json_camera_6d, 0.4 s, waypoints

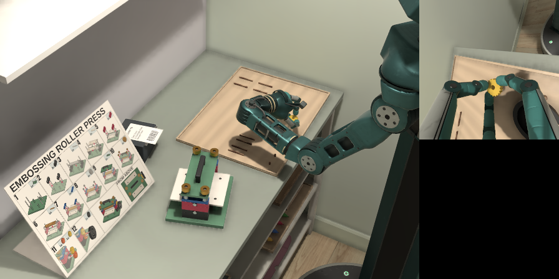R 287 -82 2021, 55 26 79, -57 81 12, 21, tips 0 -10 146, 21 12 151, -19 11 151. Base. Camera 1303, 1 -76 -65
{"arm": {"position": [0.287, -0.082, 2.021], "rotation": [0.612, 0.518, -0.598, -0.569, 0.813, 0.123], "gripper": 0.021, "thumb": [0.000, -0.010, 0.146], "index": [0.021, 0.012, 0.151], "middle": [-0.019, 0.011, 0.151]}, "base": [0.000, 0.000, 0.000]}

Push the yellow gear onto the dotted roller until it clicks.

{"arm": {"position": [0.287, -0.094, 2.011], "rotation": [0.612, 0.518, -0.598, -0.567, 0.814, 0.124], "gripper": 0.006, "thumb": [0.000, -0.010, 0.146], "index": [0.002, 0.002, 0.142], "middle": [-0.001, 0.000, 0.141]}, "base": [0.000, 0.000, 0.000]}
